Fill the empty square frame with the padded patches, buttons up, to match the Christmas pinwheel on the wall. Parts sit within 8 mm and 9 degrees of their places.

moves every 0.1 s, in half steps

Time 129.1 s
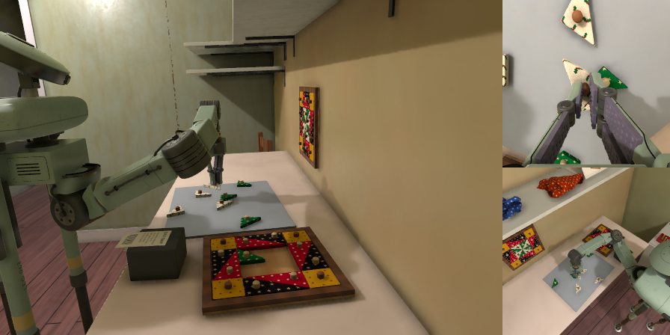C515 R463584537500600501574499567008e457542451

R537502397
R538500392
R537500395
R539500394
R537500397
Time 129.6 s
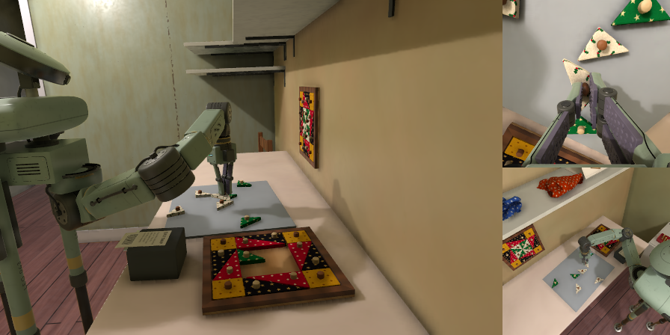C515 R473584511500600501574500567008e450547427

R537500397e459514429
R537500395e445492431
R537500395e443488438
R537500395
R539500394
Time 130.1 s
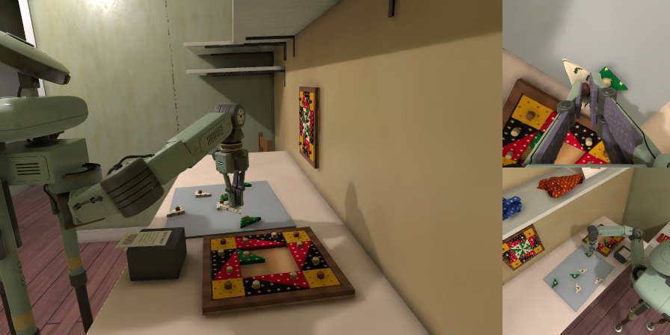C515 R484584480500600500574500567008e438549409

R539500394e449492457
R537500397e449484463
R536500397e462500470
R537504397500502500500
R535506403
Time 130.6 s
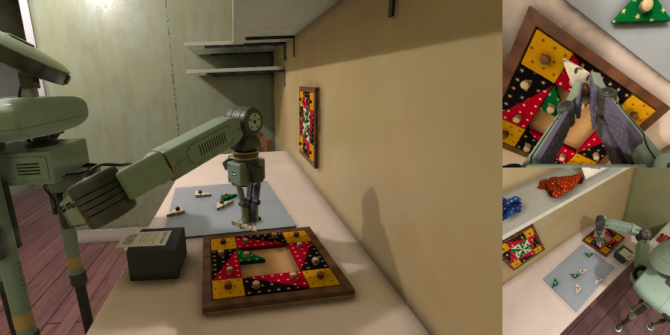C515 R494585452499600501575500566008e427550399

R531510415e476498484
R524516434498500499500e476484491
R517516453e484488495
R509510476
hold
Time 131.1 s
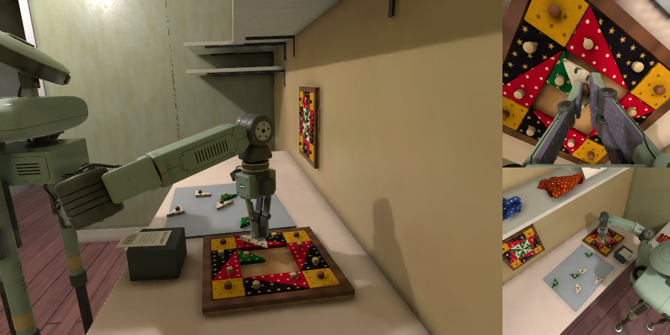C515 R499588439500600500575500566008e422549396

hold
hold
hold
R500516500
R500530500
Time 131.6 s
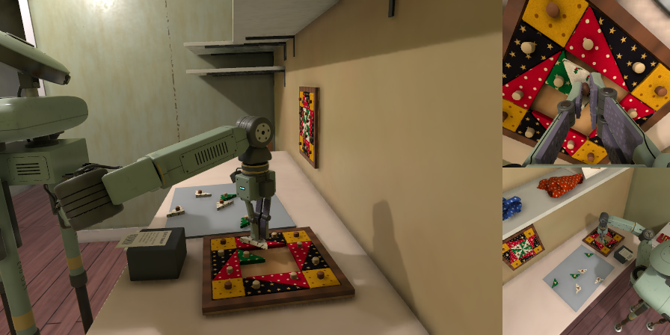C515 R499590439500600500575500566008e422550396

R500534500
R501528502
R501522502
R500516500
R494510500
